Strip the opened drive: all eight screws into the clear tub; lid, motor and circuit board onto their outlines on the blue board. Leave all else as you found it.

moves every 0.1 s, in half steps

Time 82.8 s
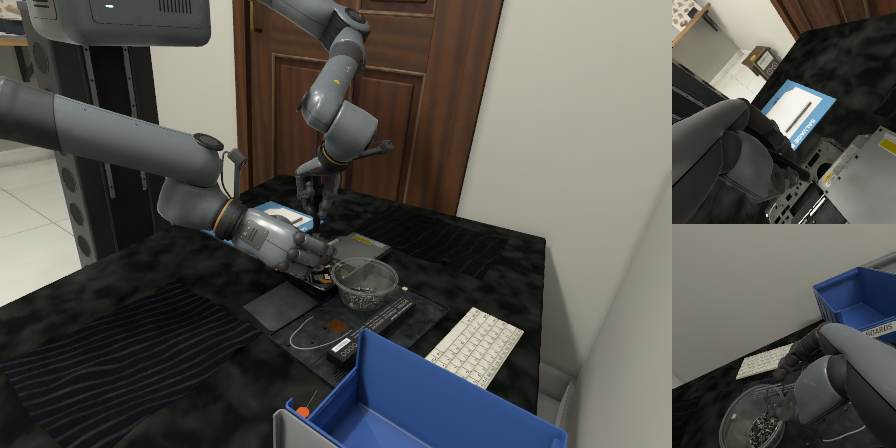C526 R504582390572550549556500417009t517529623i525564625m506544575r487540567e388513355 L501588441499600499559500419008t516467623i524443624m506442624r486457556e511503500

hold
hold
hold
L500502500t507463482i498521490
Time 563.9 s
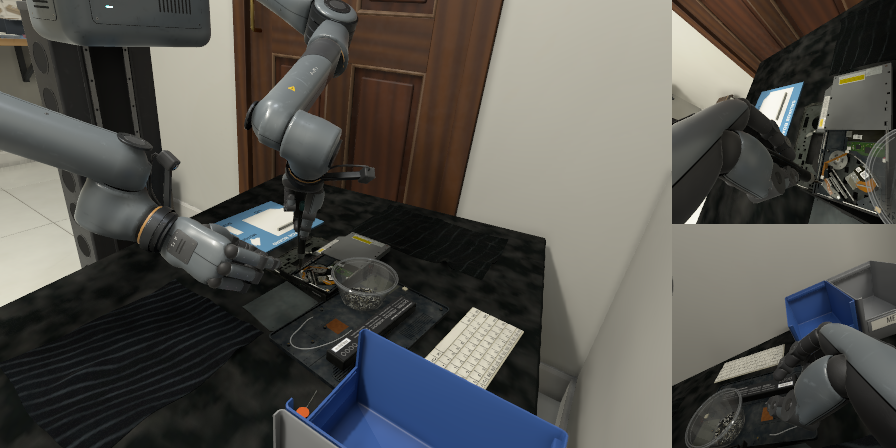C526 R484580375572550548556500417008t517529623i525564625m506544575r487540567e368505351 L495586416493600502513503401008t516466623i524443624m506441624r486457556e502501469

hold
hold
L500502500500480500500
L500506500501458499500
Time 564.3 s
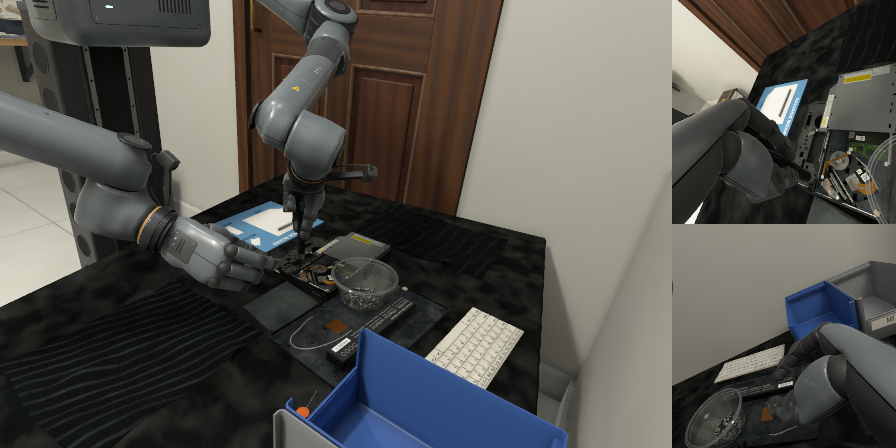C526 R484580375572550548556500417008t517529623i525564625m506544575r487540567e368505351 L495586416493600501523503403008t516466623i524443624m506441624r486457556e502501469

L499506501501440499500e504506516
L497504503500428500500
L499502504500422500500
L499502504500422500500
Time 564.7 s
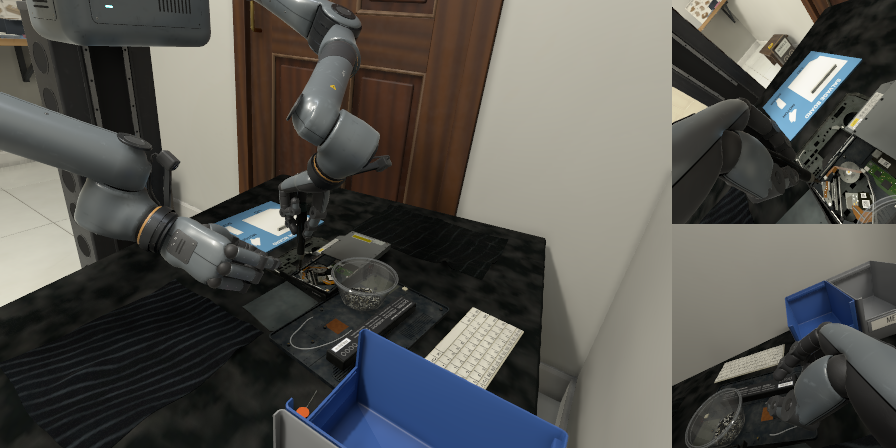C526 R484580375572550548556500417008t517529623i525564625m506544575r487540567e368505351 L495586416494600498570503429008t516466623i524443624m506441624r486457556e504503475

L500502503500422500500
L499502504499422501500e519508563
L497504503500420500500
L497504503500420500500
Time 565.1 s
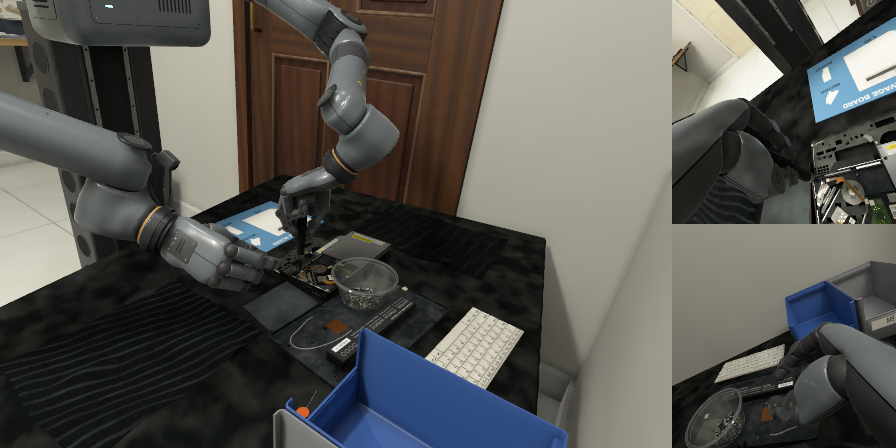C526 R484580375572550548556500417008t517529623i525564625m506544575r487540567e368505351 L494586416496600495598503480008t516466623i524443624m506441624r486457556e508505489

L497504503500420500500
L496504501500420500500e506502582
L494504500499420499500
L494504500499420499500
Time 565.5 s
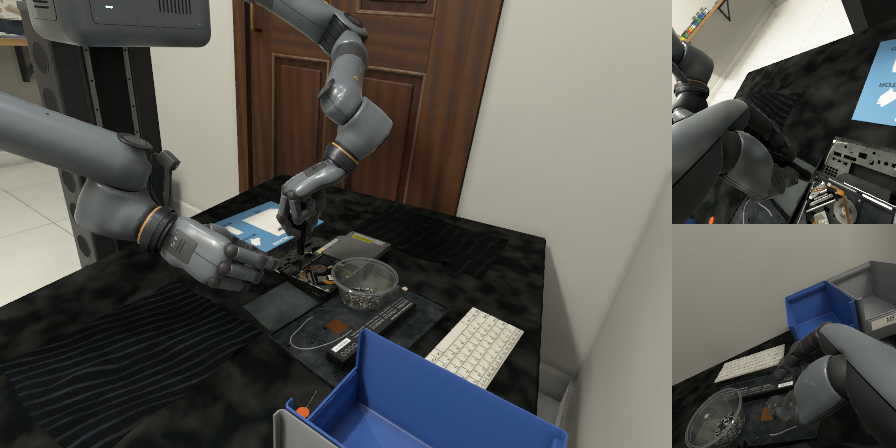C526 R484580375572550548556500417008t517529623i525564625m506544575r487540567e368505351 L493586416500600493592502539008t516466623i524443624m506441624r486457556e510506506

L494504500500422500500
L496504499500424500500
L497504500499430499500
L497504500499434499500
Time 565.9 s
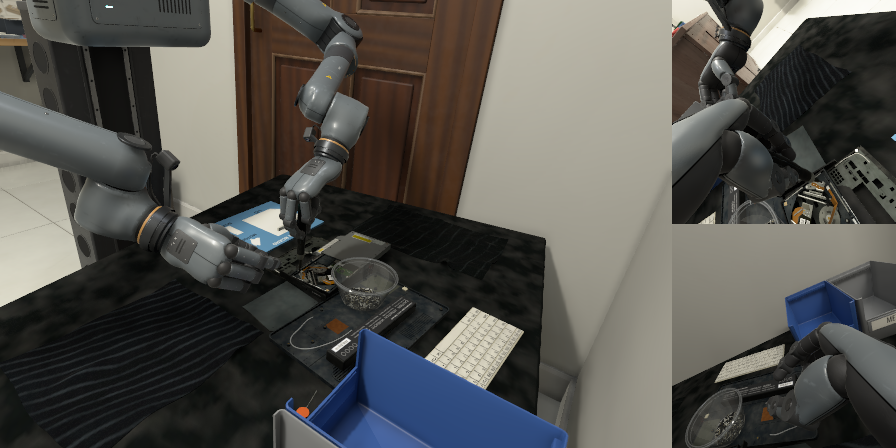C526 R484580375572550548556500417008t517529623i525564625m506544575r487540567e368505351 L493586416504600495558502581008t516466623i524443624m506441624r486457556e508506519

L499504499499434499500
L500504500499434499500e445558544
L499504499499430499500
L499504499500424497500
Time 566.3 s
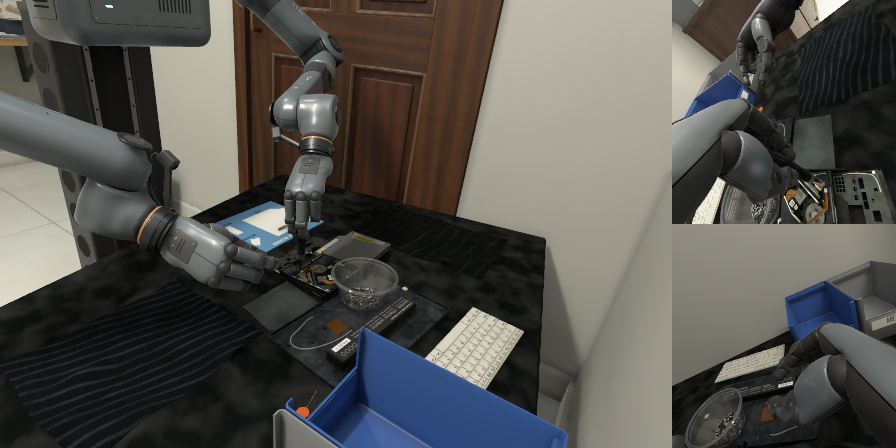C526 R484580375572550548556500417008t517529623i525564625m506544575r487540567e368505351 L493585415505600497511503599008t516466623i524443624m506441624r486457556e497517528

L499504499500422497500
L499504499500422497500
L500504497500422497500
L500504497500420497500
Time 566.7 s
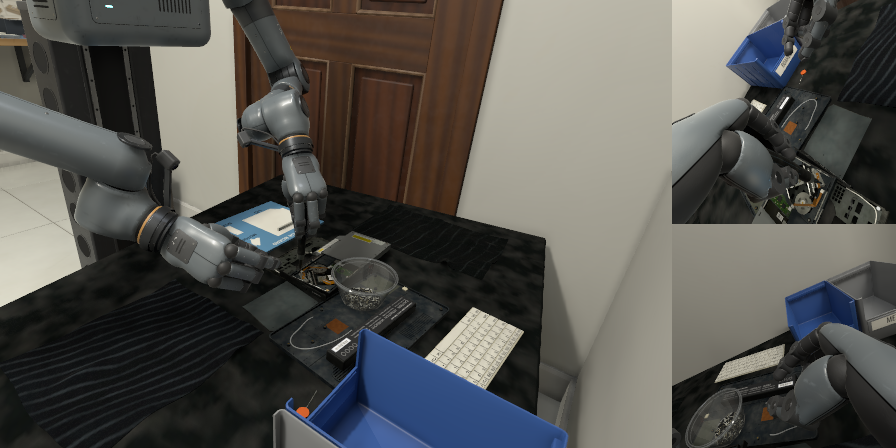C526 R484580375572550548556500417008t517529623i525564625m506544575r487540567e368505351 L493585414506600500454503589008t516466623i524443624m506441624r486457556e477534527

L500504497503420497500
L500502497503422497500
L500496497500432497500
L499488499500450497500
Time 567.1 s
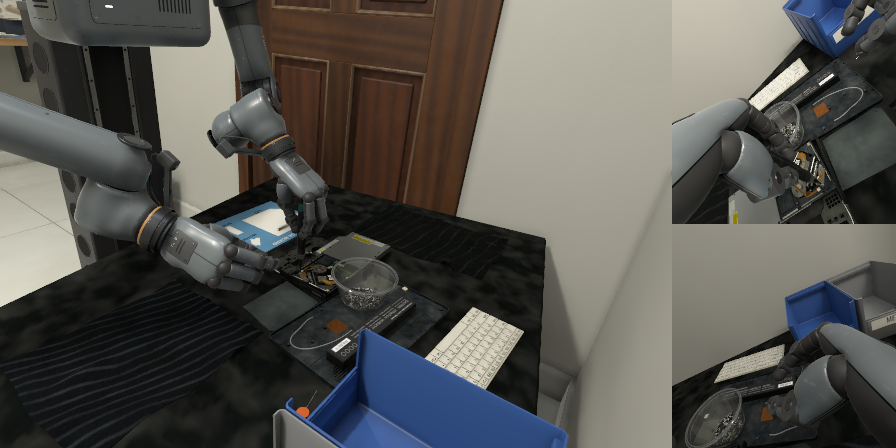C526 R484580375572550548556500417008t517529623i525564625m506544575r487540567e368505351 L494584414506600503415503553008t516466623i524443624m506441624r486457556e460543517

L499484501501472499500
L501484504
L501488504
hold
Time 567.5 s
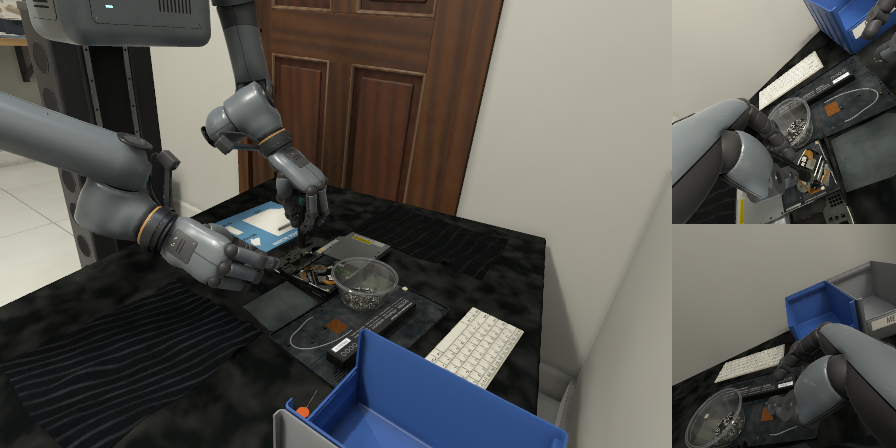C526 R484580375572550548556500417008t517529623i525564625m506544575r487540567e368505351 L494581415505600504411503546008t516466623i524443624m506441624r486457556e457544513

hold
hold
R511502508 L503488497500510500500
R526506517 L507476496500526500500
R546512531 L518462493500554503500e555480532
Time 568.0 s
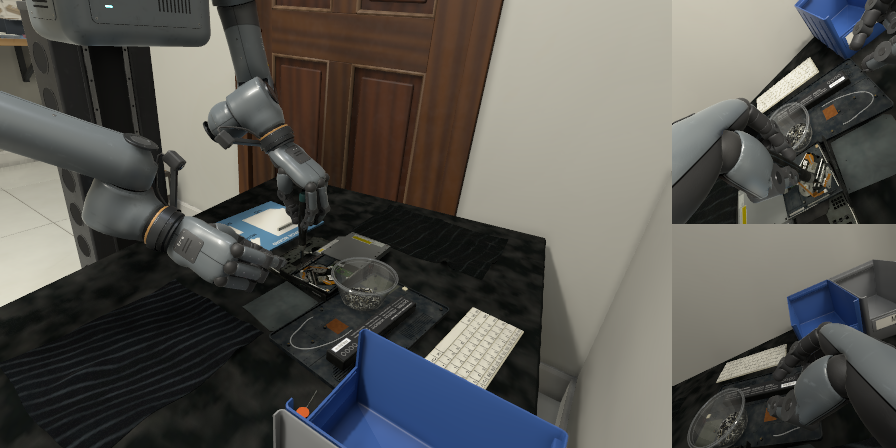C526 R485580376572550548556500417008t517529623i525564625m506544575r487540567e370506351 L494580414506600504414503551008t516466623i524443624m506441624r486457556e459543515

R561518543 L530448487500580503500e588466542
R570520549 L539444480499586501500e602454533
R573520549 L549448476499582501500
R573518549 L561454470499570501500
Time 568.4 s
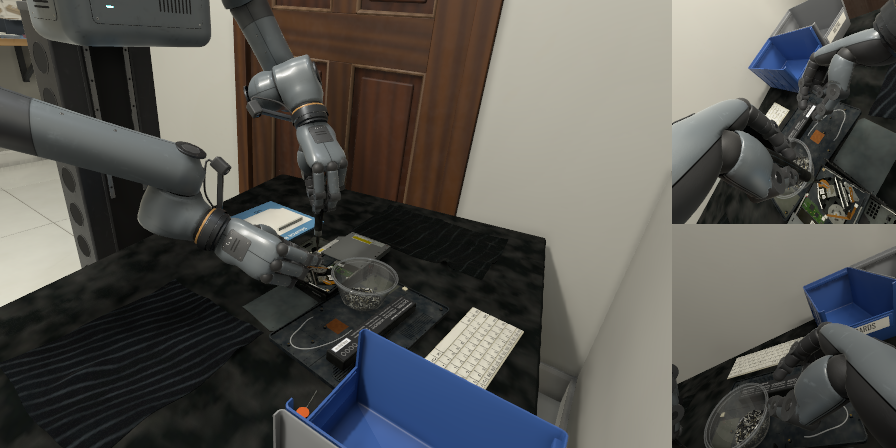C526 R501585387572550549556500417008t517529623i525564625m506544575r487540567e385514355 L502569410507600501461502592008t516466623i524443624m506441624r486457556e480534521

R574518550 L569458464499556501500
R571518550 L570464463499546501500
R567518546 L566470467499540501500
R548514534 L548488477499530501500
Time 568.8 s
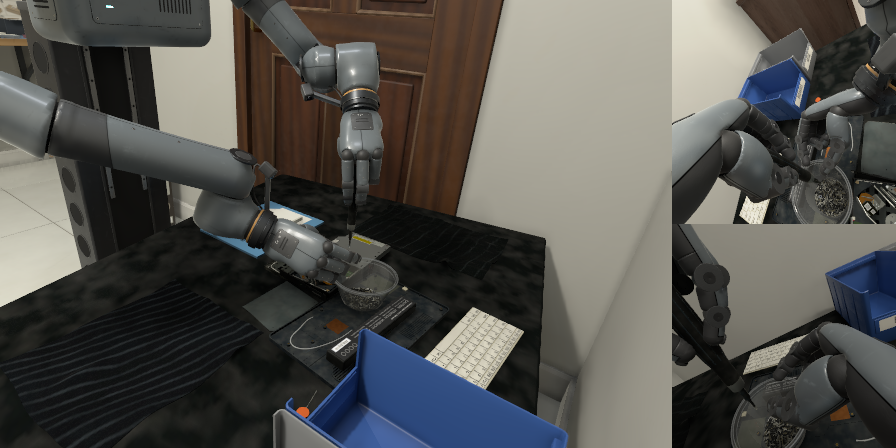C526 R517589397572550549556500417008t517529623i525564625m506544575r487540567e400519364 L516562403507600498497502600008t516466623i524443624m506441624r486457556e496522515

R531508522 L528502486499518501500
R514502511 L511518494
L503524497
L500522500
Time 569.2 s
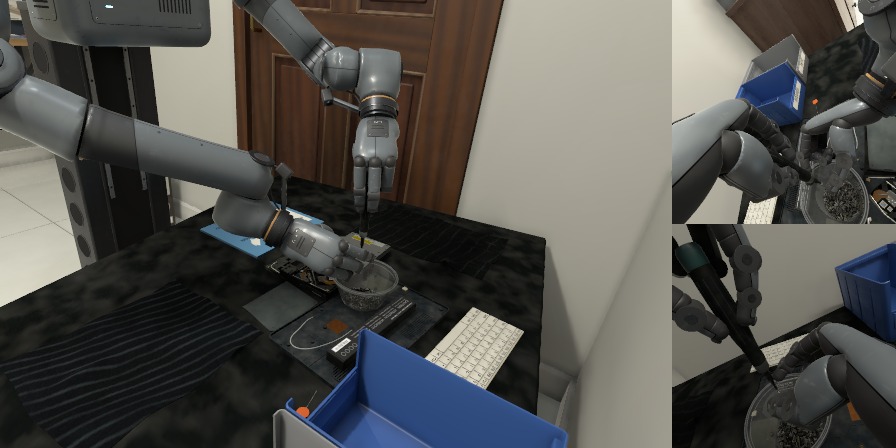C526 R521590400572550548556500417008t517529623i525564625m506544575r487540567e404521367 L520565400506600497506502600008t516466623i524443624m506441624r486457556e498521512

L500514500
L499506501
L499502501
hold
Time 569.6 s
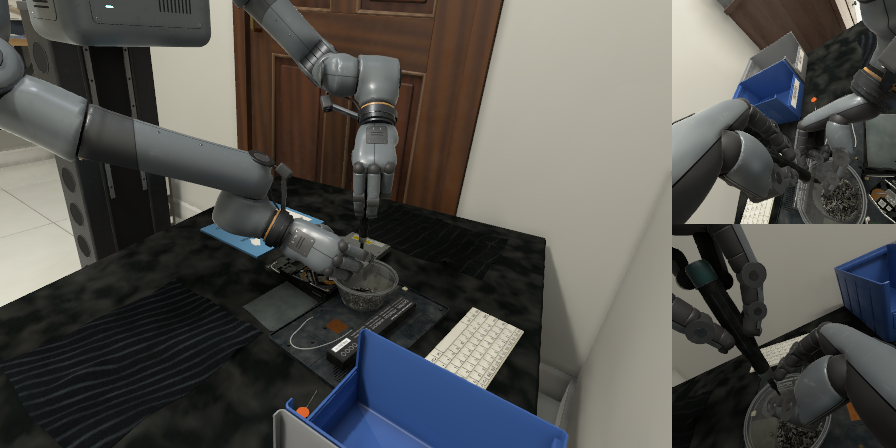C526 R521590400572550548556500417008t517529623i525564625m506544575r487540567e404521367 L520567401506600497505502600008t516466623i524443624m506441624r486457556e498521513

hold
Rt500505500i500495500
hold
Ri500495500
Rt500504500i500495500
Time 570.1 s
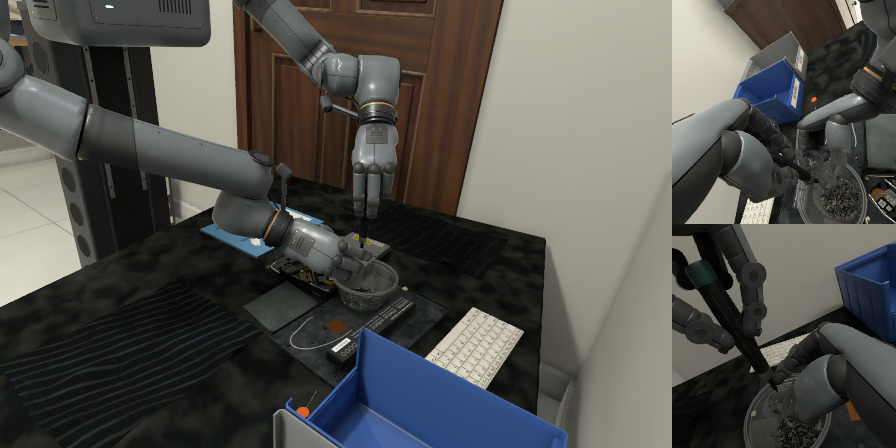C526 R521590400572550548556500417002t517533623i525559625m506544575r487540567e404521367 L520567401506600497505502600008t516466623i524443624m506441624r486457556e498521513

Ri500495500
Rt500504500i500495500
Rt499500500i500494500
Rt500502499i500498499m500500499r500500499 Lt506464483m500520489
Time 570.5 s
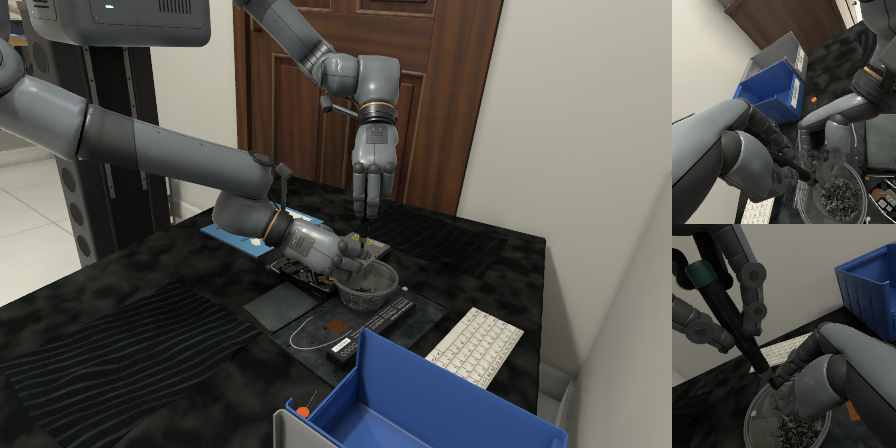C526 R521590400572550548556500417000t517535624i524553626m506544575r487540567e404521367 L520567401506600497505502600008t516466623i524443624m506441624r486457556e498521513

Rm500500498r500500498
Rt501505499i500497499m500500497r500500497
R500500500
Rm500500498
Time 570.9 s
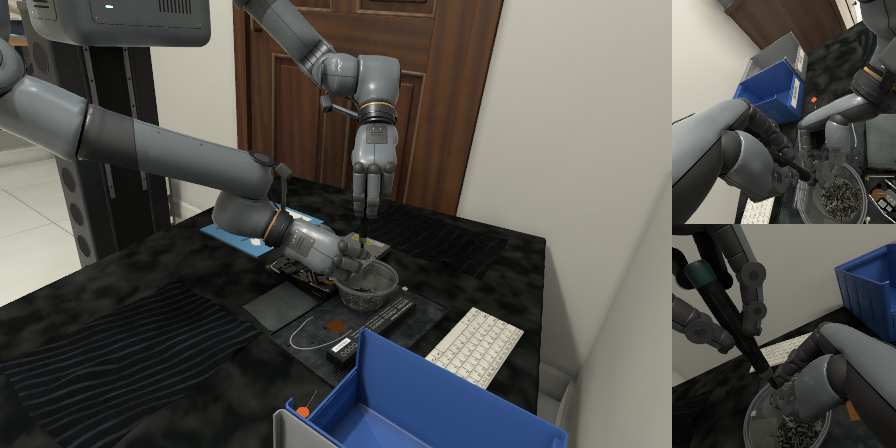C526 R521590400572550548556500417000t517537623i524553625m506544571r487540564e404521367 L520567401506600497505502600008t517466623i524443624m506441624r486457556e498521513

L500500500
hold
L500496500
L500492500
L500486500
L500480500
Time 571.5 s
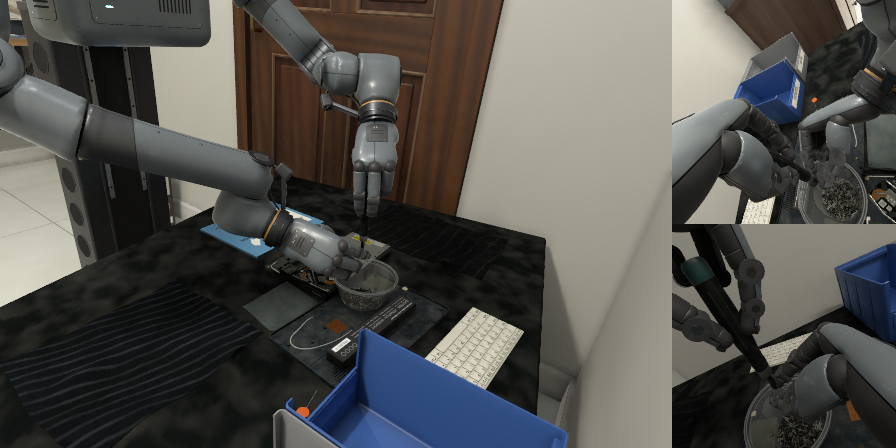C526 R521590400572550548556500417000t518537623i524553625m506544571r487540564e404521367 L520566401506600497505502600008t517466623i524442624m506441624r486457556e498521513

L500474500
L500468500
Rt499501500r500500499 L500472500
Ri500499499
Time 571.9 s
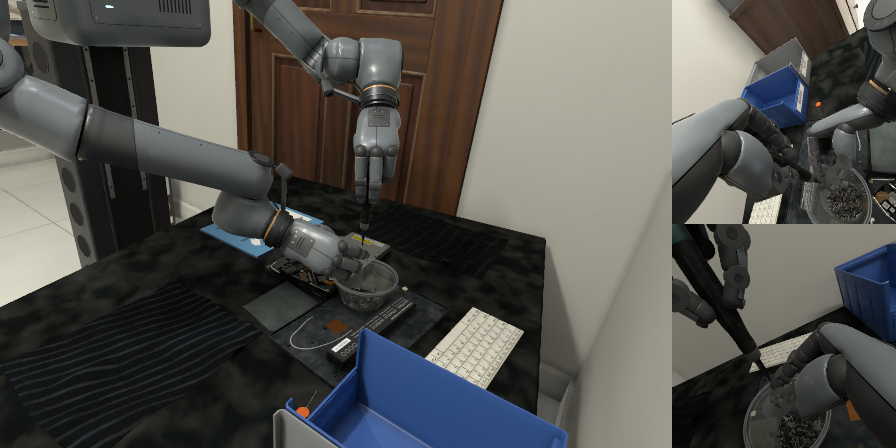C526 R521590400572550548556500417000t517539623i524551625m506544571r487540564e404521367 L520559401506600497505503600008t517466623i524442624m506441624r486457556e500519513

hold
hold
hold
hold
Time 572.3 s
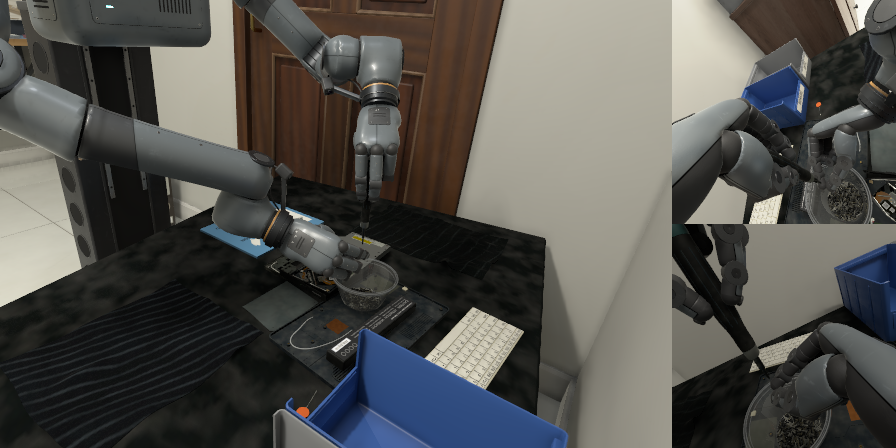C526 R521590400572550548556500417000t517539623i524551624m506544571r487540563e404521367 L520559401506600497505502600008t517466623i524442624m506441624r486457556e500519513

hold
hold
hold
hold
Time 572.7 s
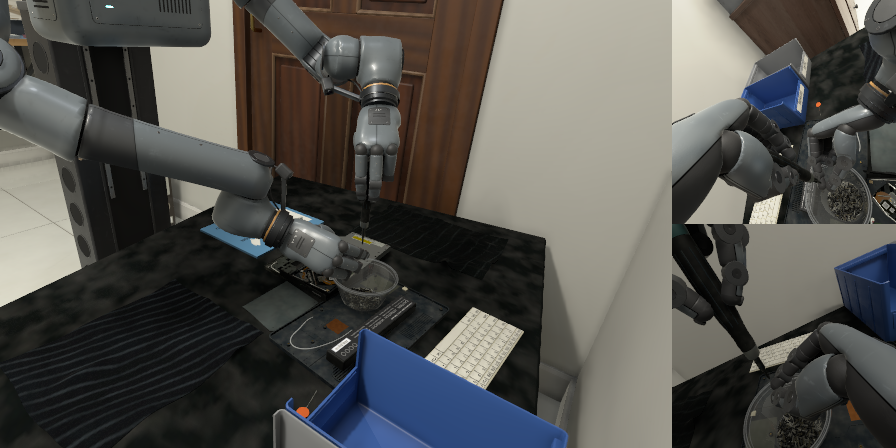C526 R521590400572550548556500417000t517539623i524551624m506544571r487540563e404521367 L520559401506600497505502600008t517466623i524442624m506441624r486457556e500519513

hold
L494498509
Rt500499500i500501500m500500501r500500501 L489498520
Rt500494500i500507501m500500502r500500502 L482498538
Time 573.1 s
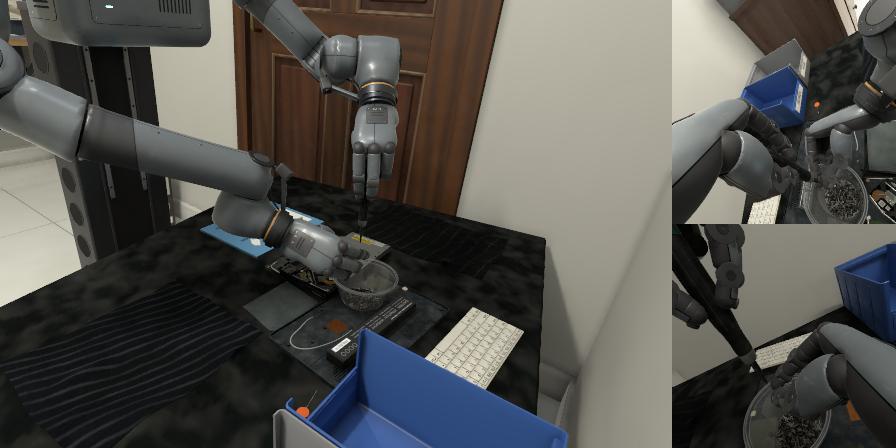C526 R521590400572550548556500417000t517539623i524551624m506544571r487540563e404521367 L520559402506600497505502600008t517466623i524442624m506441624r486457556e499519515

R497498500t500491501i501511501m500500504r500500504 L476500553
R490494493t500492500i501510500 L472502560
R476490485 L472508560
R456482471i500503500 L476528553
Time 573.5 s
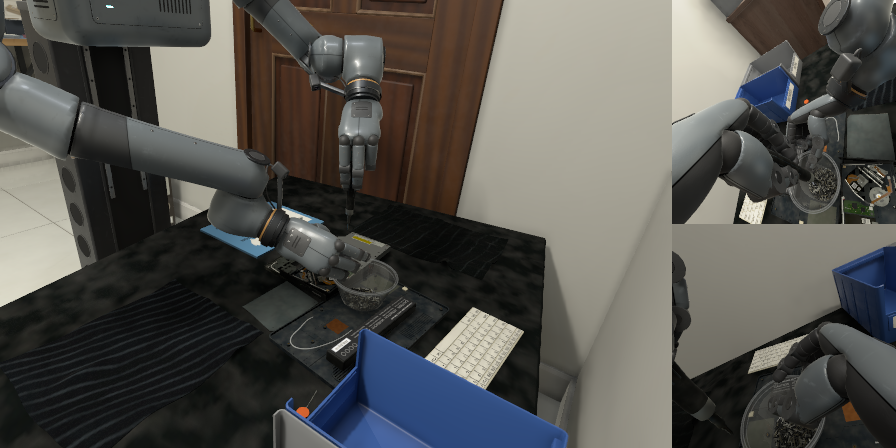C526 R518589399572550548556500417007t516530623i525562625m506544575r487540567e402520365 L514560415506600497505503600008t517466623i524442624m506441624r486457556e495519528

R439474457 L483548540
R432472453 L488568530
R435472455 L490580521501502499500
R450480468 L493574516
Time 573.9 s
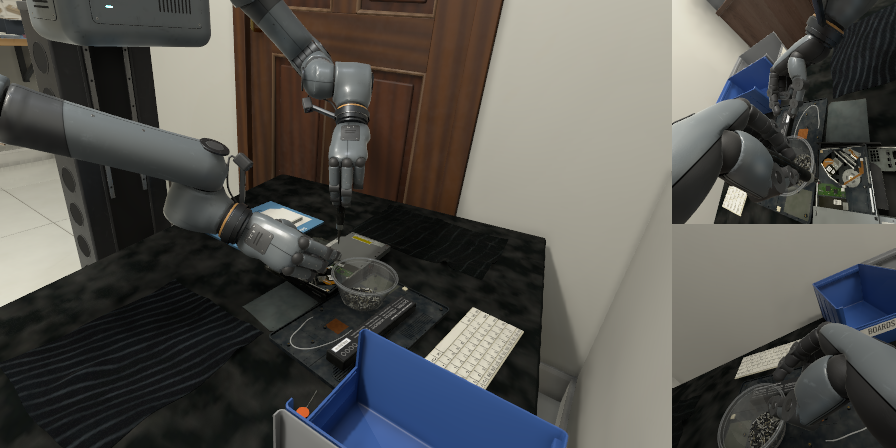C526 R504583389572550548556500417008t516529623i525564625m506544575r487540567e388513356 L511574422506600497506502600008t517466623i524442624m506441624r486457556e490522534

R470486479 L496558510500500500500
R486494489 L497538506
L500516503
L499506501
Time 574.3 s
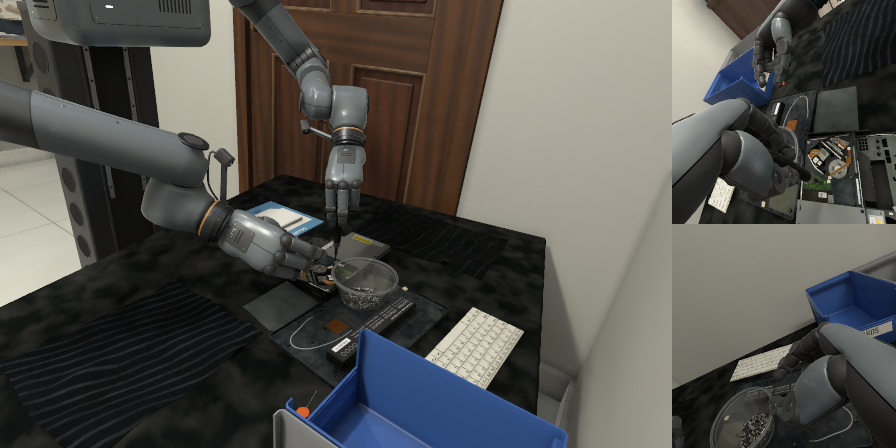C526 R500581386572550548556500417008t516529623i525564625m506544575r487540567e384511354 L510582423506600497506502600008t517466623i524442624m506441624r486457556e487524534

hold
hold
hold
L501498501500518500500
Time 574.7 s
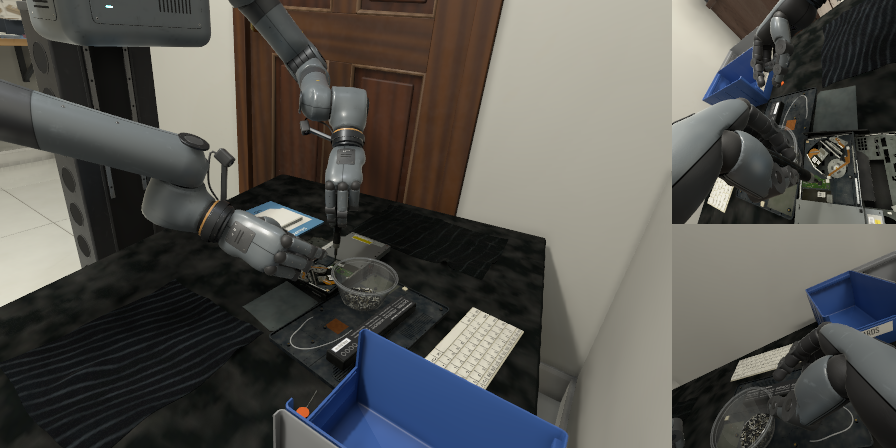C526 R500581386572550548556500417008t516529623i525564625m506544575r487540567e384511354 L510583424506600497507502600008t517466623i524442624m506441624r486457556e487524534

L500498503500538500500
L503498503500566500500
L501496501501588501500e563454456
L501494501500598503500
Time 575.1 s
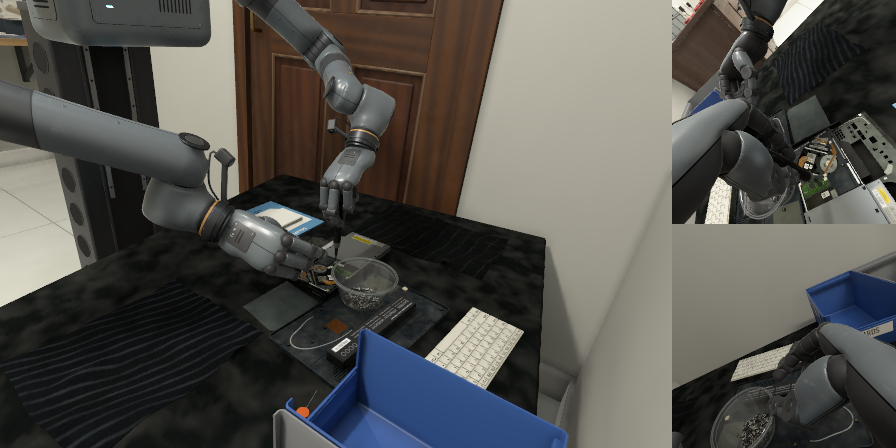C526 R500581386572550548556500417008t516529623i525564625m506544575r487540567e384511354 L510583424505600495557501582008t517466623i524442624m506441624r486457556e498515529

L499498504499600504500
L501498507499602501500
L503498506499596501500
L504500504500572503500
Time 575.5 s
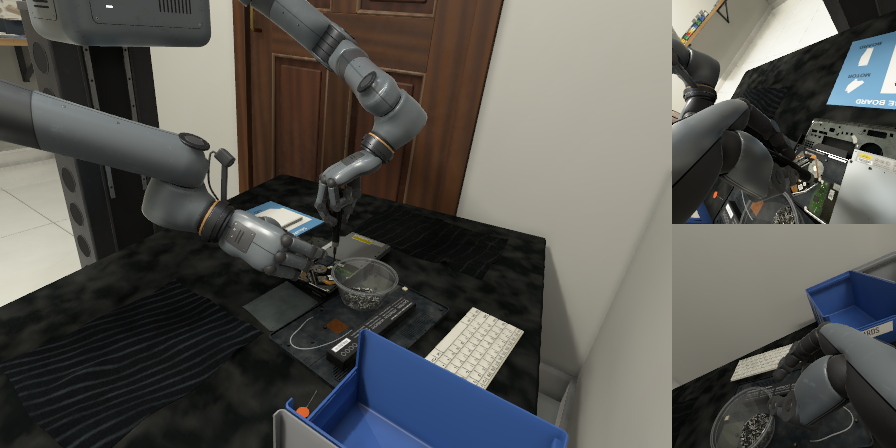C526 R500581386572550548556500417008t516529623i525564625m506544575r487540567e384511354 L510583425500600493595502531008t517466623i524442624m506441624r486457556e505512513

L501502504501546501500
L500500503503522500500
R500498503 L500498503
L500500503
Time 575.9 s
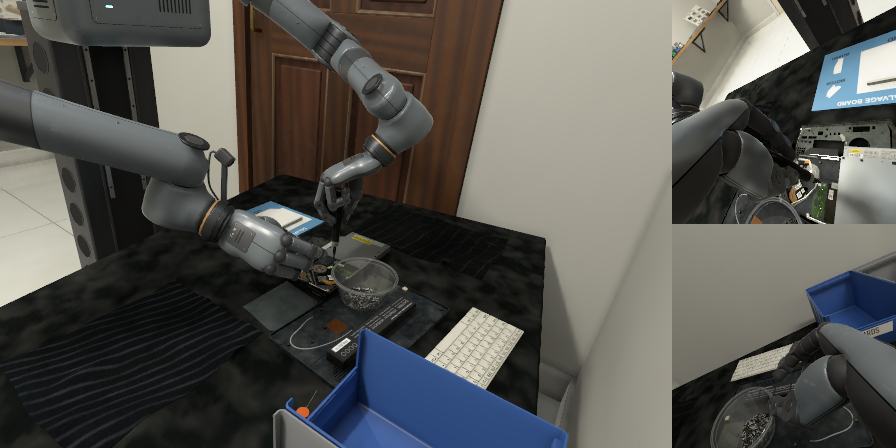C526 R500581386572550548556500417008t516529623i525564625m506544575r487540567e384511354 L511583426498600494599502510008t517466623i524442624m506441624r486457556e506511507

hold
R499500499 L500500497
hold
L500500500499510499500
L497500503497526497500
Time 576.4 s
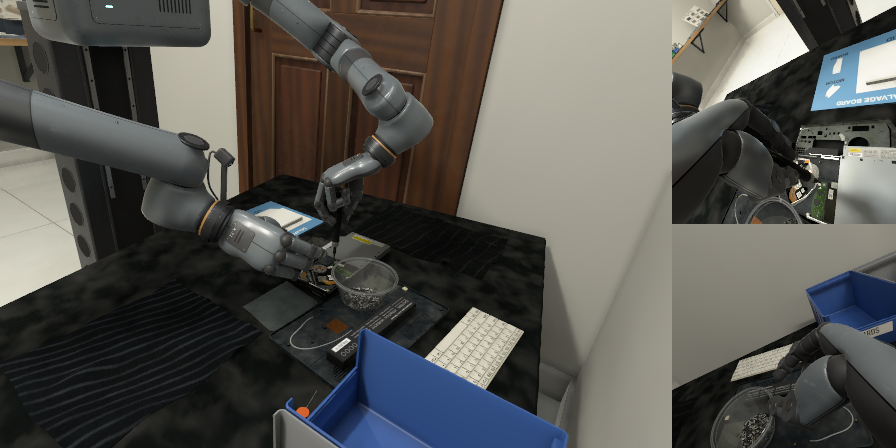C526 R500581386572550548556500417008t516529623i525564625m506544575r487540567e384511354 L511584426498600494600502507008t517466623i524442624m506441624r486457556e506511506

L496498501497550494500
L497498503499578493500
L499500501500594494500
L501500499501600496500e504478431
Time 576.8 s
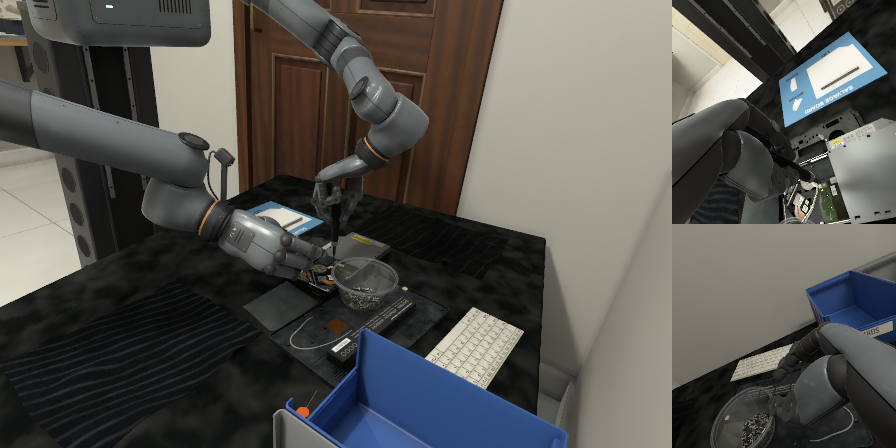C526 R500581386572550548556500417008t516529623i525564625m506544575r487540567e384511354 L510584427499600493590498456008t517466623i524442624m506441624r486457556e507509496

L503500494504600499500t504464482m500519489e504470428
L504498493506598500500e508456429
L506498491506582503500e507456439
L507498493507558504500e501464453
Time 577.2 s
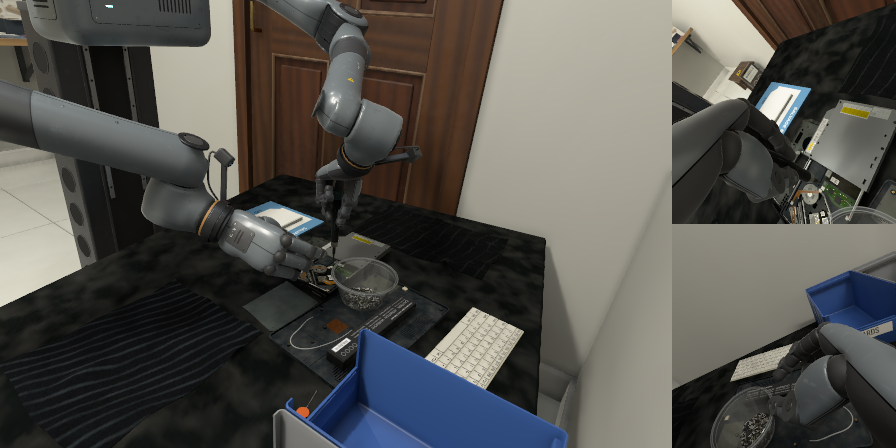C526 R500581386572550548556500417008t516529623i525564625m506544575r487540567e384511354 L511584425495600498539500408008t516466623i524443624m506441624r486457556e508501482

L504500496504532504500e498482473
R501500501 L503500500
hold
hold
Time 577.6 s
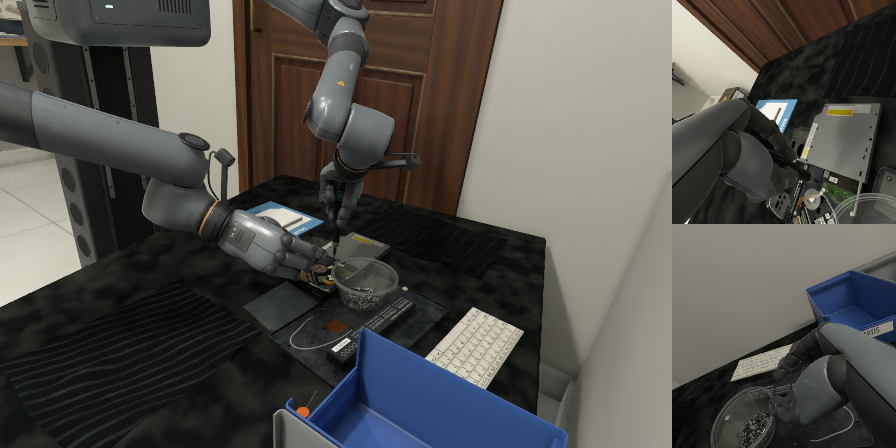C526 R500581386572550548556500417008t516529623i525564625m506544575r487540567e384511354 L512584425493600501525503403008t516466623i524443624m506441624r486457556e508499478

R499500499 L499500499
L500502497
L500508497
L500510500
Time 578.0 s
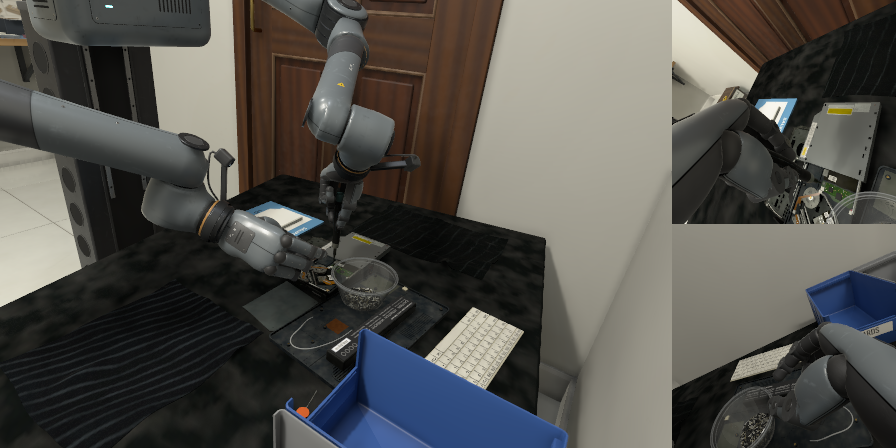C526 R500581386572550548556500417008t516529623i525564625m506544575r487540567e384511354 L512584425493600501526503403008t516466623i524443624m506441624r486457556e508499478

L500508500
L500506500
L500504500
L501504501
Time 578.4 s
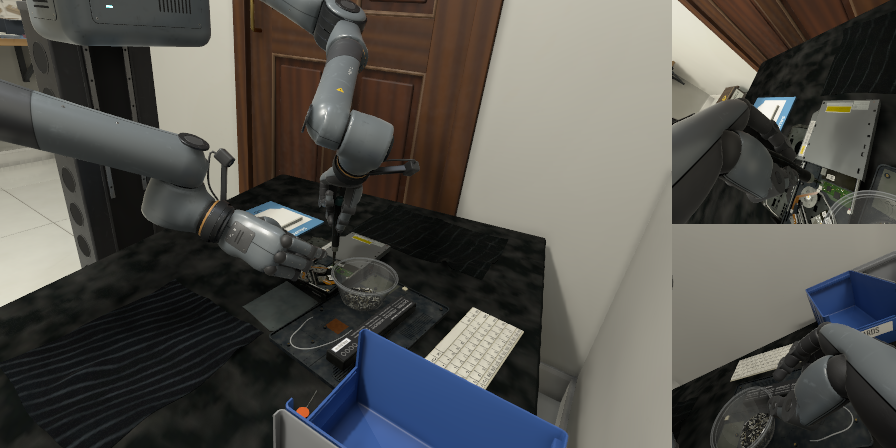C526 R500581386572550548556500417008t516529623i525564625m506544575r487540567e384511354 L512586425493600501526503403008t516466623i524443624m506441624r486457556e507500477

hold
hold
hold
hold
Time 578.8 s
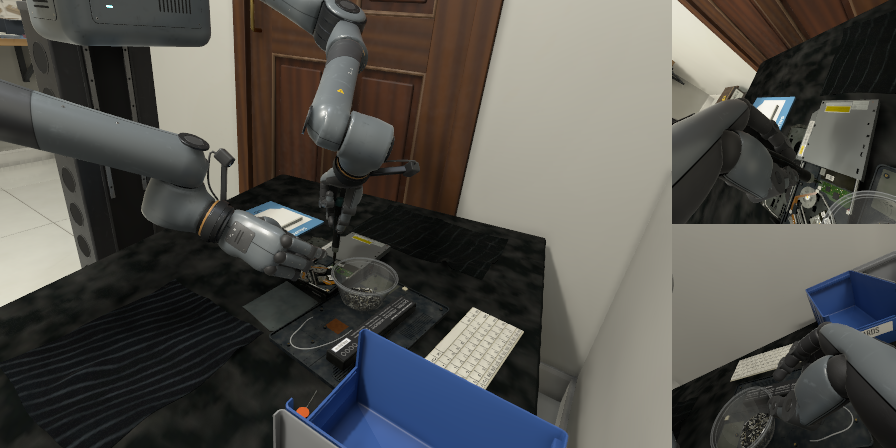C526 R500581386572550548556500417008t516529623i525564625m506544575r487540567e384511354 L512586425493600501525503403008t516466623i524443624m506441624r486457556e507500477

hold
L499496501
L499494501
L499498501
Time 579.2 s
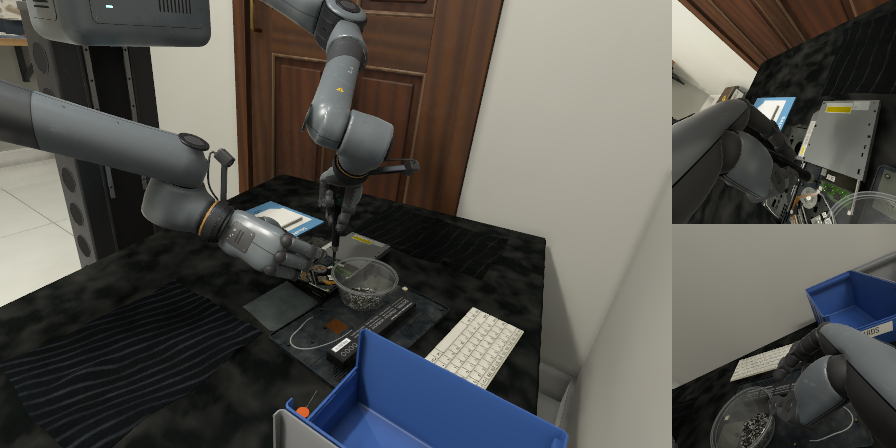C526 R500581386572550548556500417008t516529623i525564625m506544575r487540567e384511354 L512586425493600501526503403008t516466623i524443624m506441624r486457556e507500478

L500502500
L500504500
hold
Lt506464482
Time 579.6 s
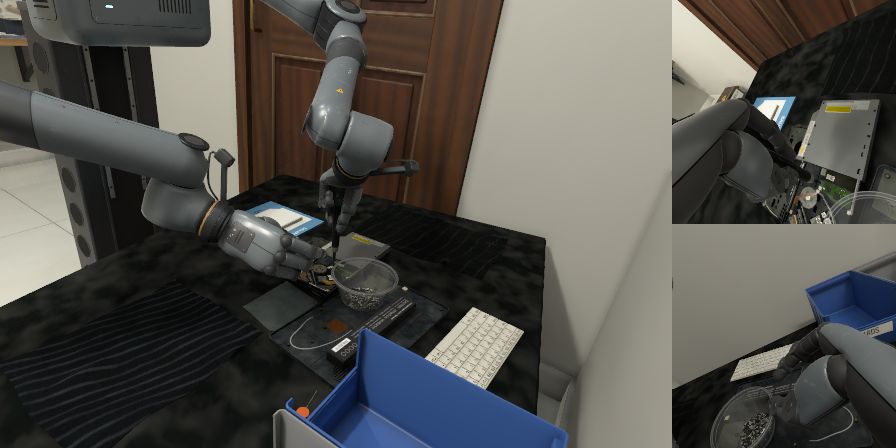C526 R500581386572550548556500417008t516529623i525564625m506544575r487540567e384511354 L512586425493600501526503403008t516466623i524443624m506441624r486457556e507500478

hold
hold
hold
L501496501
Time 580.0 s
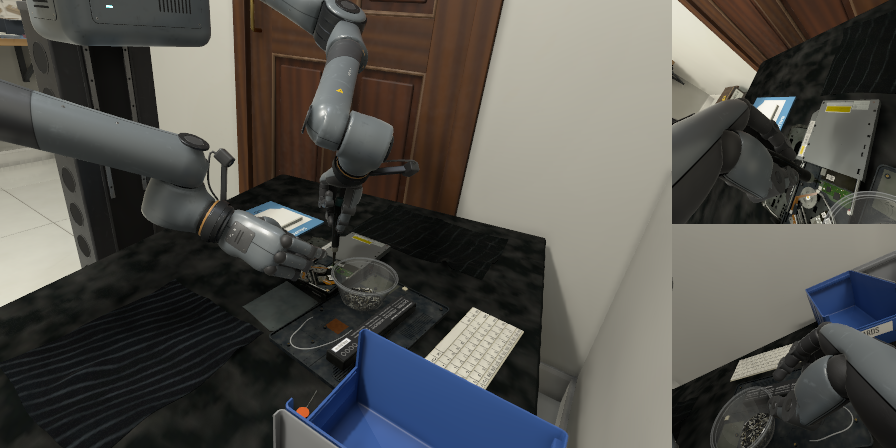C526 R500581386572550548556500417008t516529623i525564625m506544575r487540567e384511354 L512586425493600501526503403008t516466623i524443624m506441624r486457556e507500478

L500494503
hold
L500502500
L500504500
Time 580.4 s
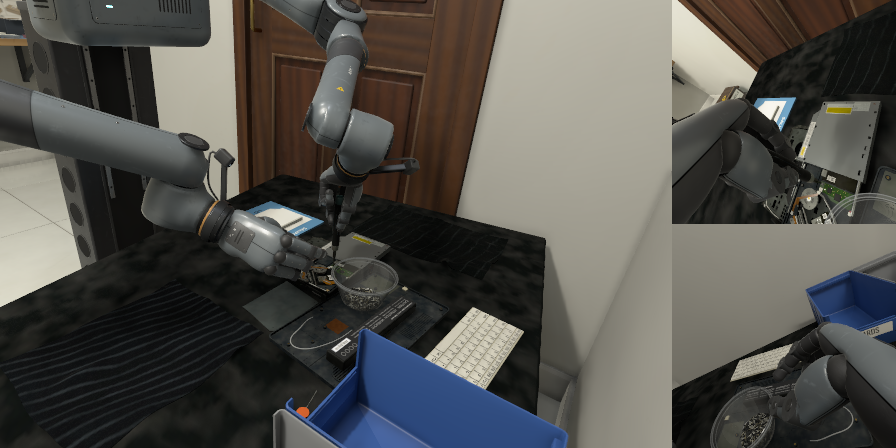C526 R500581386572550548556500417008t516529623i525564625m506544575r487540567e384511354 L512586425493600501526503403008t516466623i524443624m506441624r486457556e507500478

hold
L500500500
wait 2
L500496500
L500494500
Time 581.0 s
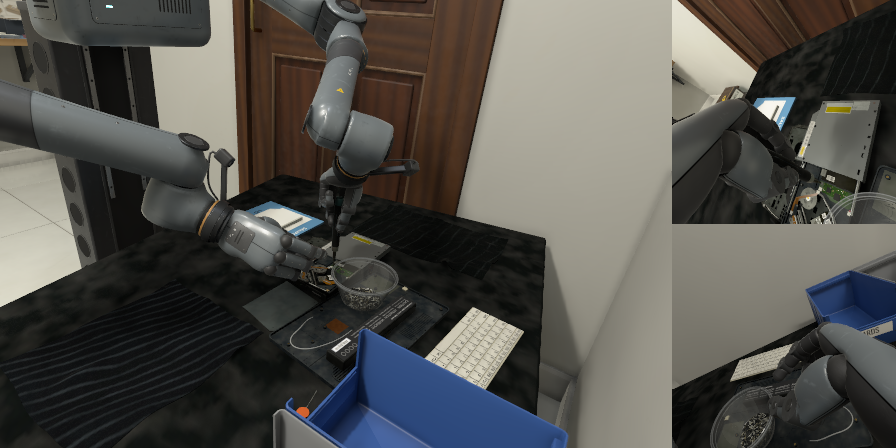C526 R500581386572550548556500417008t516529623i525564625m506544575r487540567e384511354 L512586425493600501526503403008t516466623i524443624m506441624r486457556e507500478

L500498500
L500504500
hold
hold
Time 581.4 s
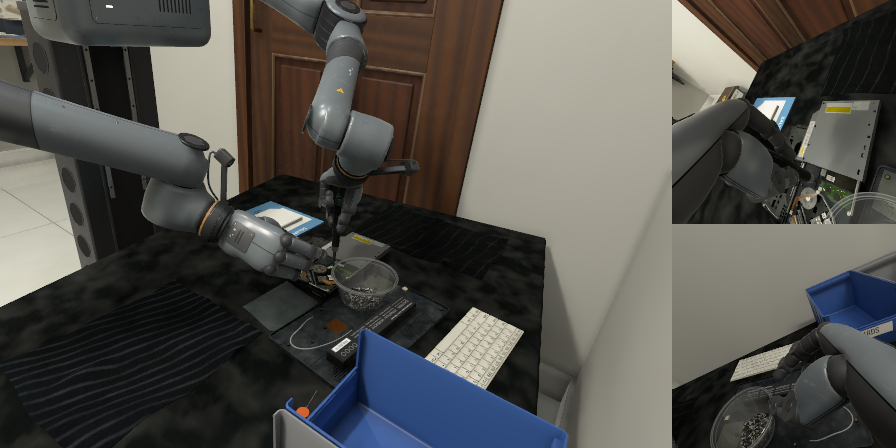C526 R500581386572550548556500417008t516529623i525564625m506544575r487540567e384511354 L512586425493600501525503403008t516466623i524443624m506441624r486457556e507500478

hold
L500502500
L500504500
hold
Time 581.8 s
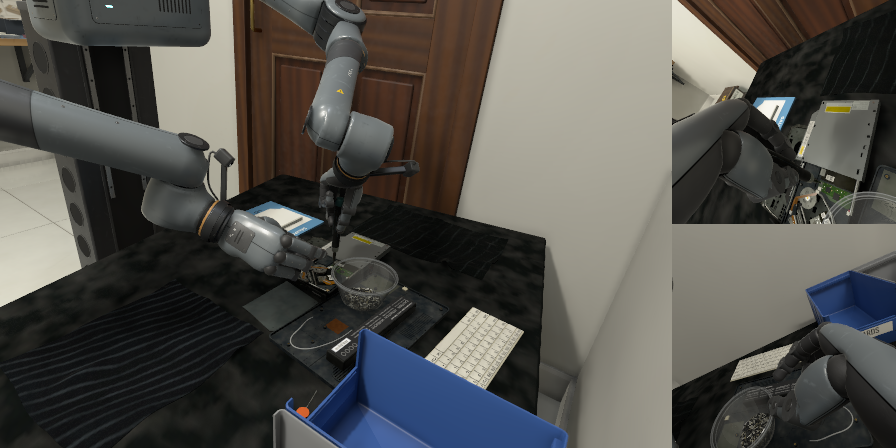C526 R500581386572550548556500417008t516529623i525564625m506544575r487540567e384511354 L512587425493600501525503403008t516466623i524443624m506441624r486457556e507500478

hold
hold
L500502500500482500500
L499502501500458500500
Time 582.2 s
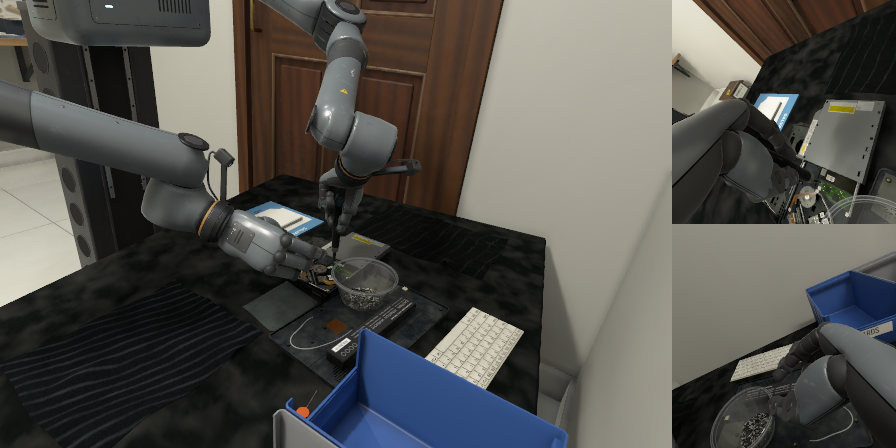C526 R500581386572550548556500417008t516529623i525564625m506544575r487540567e384511354 L512587425493600500535503406008t516466623i524443624m506441624r486457556e507501478

L499502501500426500500
L500502503500400500500e510508541
L499502504500388500500
L499502504500384500500
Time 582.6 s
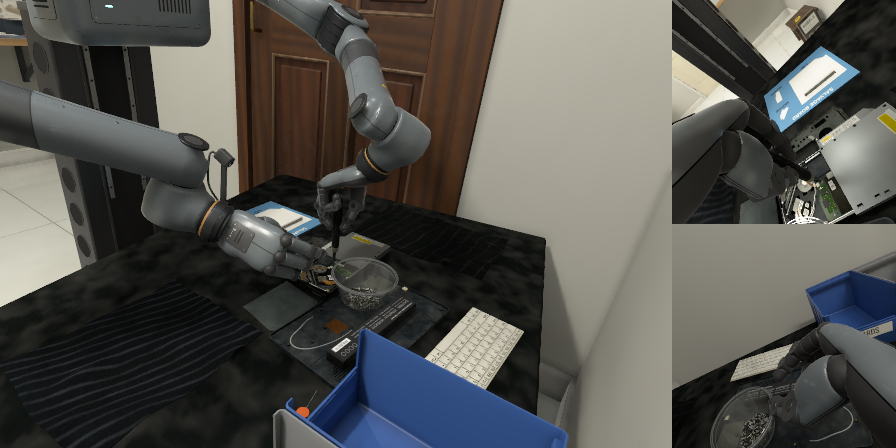C526 R500581386572550548556500417008t516529623i525564625m506544575r487540567e384511354 L511587425495600496583502445008t516466623i524443624m506441624r486457556e509503486

L497502503500384500500e514506600
L496502501500384500500
L494502500500382500500
L494502500500386500500e492494610
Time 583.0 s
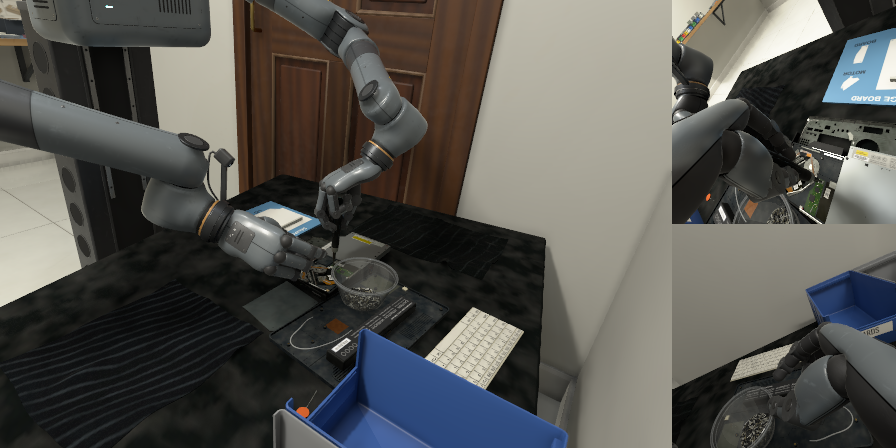C526 R500581386572550548556500417008t516529623i525564625m506544575r487540567e384511354 L510587425501600494592502538008t516466623i524443624m506441624r486457556e510504509

L493502499499396499500
L493502496499404499500
L496502496499410499500
L497502497497416500500
